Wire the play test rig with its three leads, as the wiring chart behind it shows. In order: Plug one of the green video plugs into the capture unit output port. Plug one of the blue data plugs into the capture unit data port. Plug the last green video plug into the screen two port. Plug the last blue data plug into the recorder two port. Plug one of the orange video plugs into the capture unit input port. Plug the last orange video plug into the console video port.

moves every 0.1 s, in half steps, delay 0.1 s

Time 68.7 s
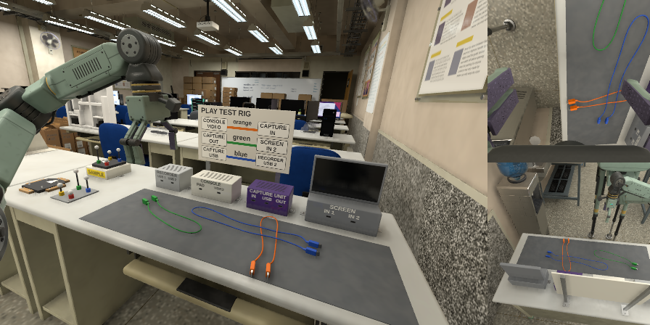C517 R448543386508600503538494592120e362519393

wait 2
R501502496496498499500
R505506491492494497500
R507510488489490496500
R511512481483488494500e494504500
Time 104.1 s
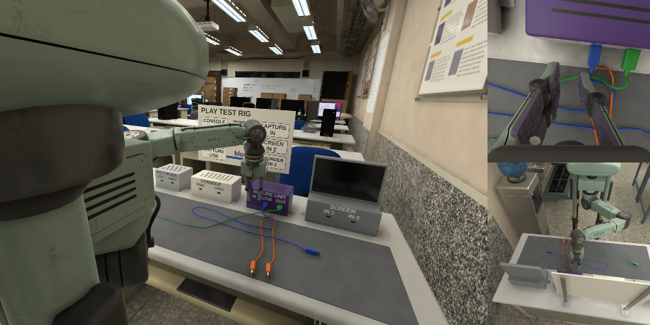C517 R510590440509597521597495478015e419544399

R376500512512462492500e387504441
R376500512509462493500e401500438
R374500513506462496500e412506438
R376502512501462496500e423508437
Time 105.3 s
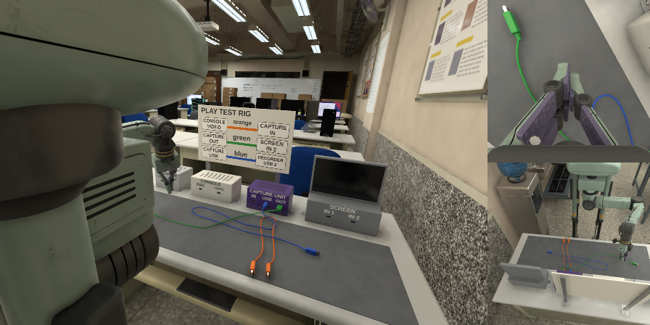C517 R431591447497597525581488557000e377548364

R387508507469466491500e501500503
R404510505473470492500e505498508
R434510506480480497500e508496512
R463508503488488498500e507498511
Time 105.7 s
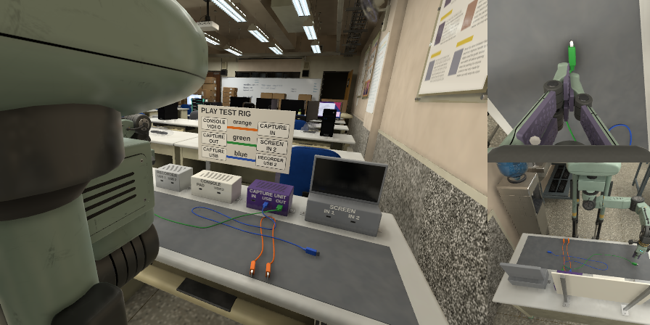C517 R408592449500600504564497577000e376548363

R485504501496494500500e502502505
R496502500e501500503
hold
hold
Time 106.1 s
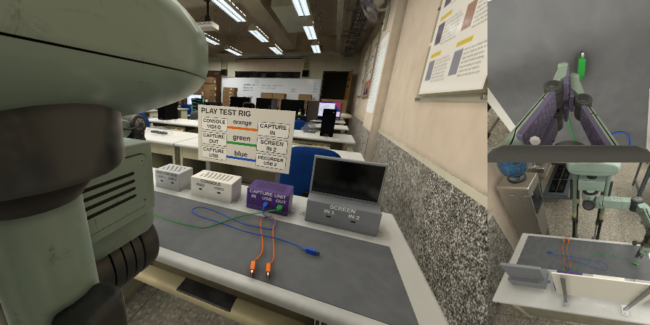C517 R404593449500600500561500579000e377548365

hold
R511522493
R519546488
R514552492
R505544498
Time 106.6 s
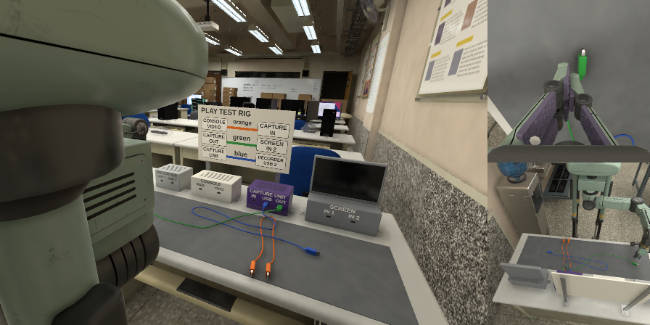C517 R406598448500600500561500579000e376551364

R500534500
R500524500
R503508503
R505498508e505492508
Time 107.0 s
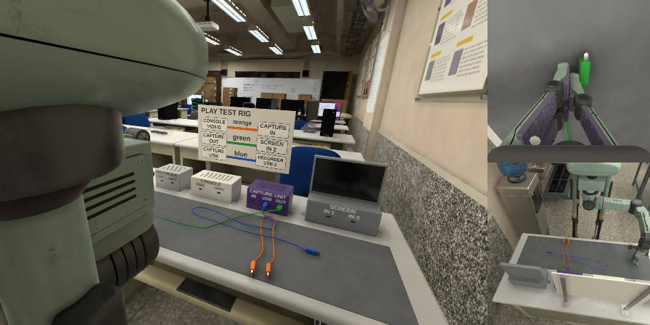C517 R407606448500600500561500579000e376556364

R510494514
R513494517
R516498519
R515500518500502500524
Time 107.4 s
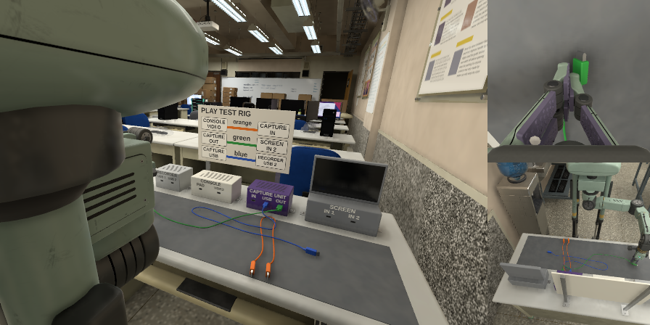C517 R409605451500600500561500579000e378554366

R508502512
R503502503500500500500
hold
hold
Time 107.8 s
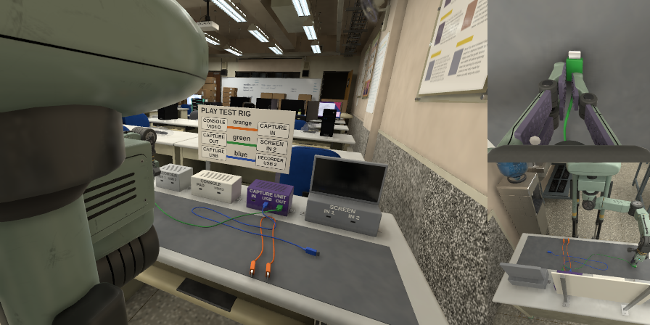C517 R411605453500600500562500579011e379555369

hold
R500500500503500499500
R498502499515500488500
R497504497527500478500
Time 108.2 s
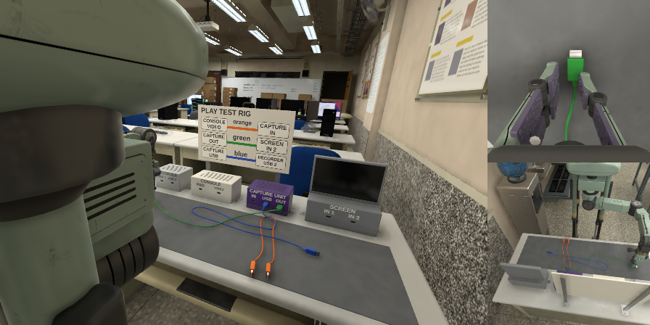C517 R411605453500600501562499579024e379555369

R497500497521500482500
Re489506483
hold
hold
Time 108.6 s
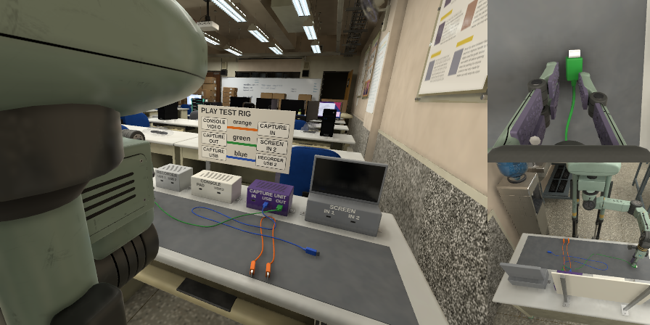C517 R411605453511598514561482577024e374560360

R501504503512504492500
R506504507523510483500
R507504509517510487500
R509502510508508496500
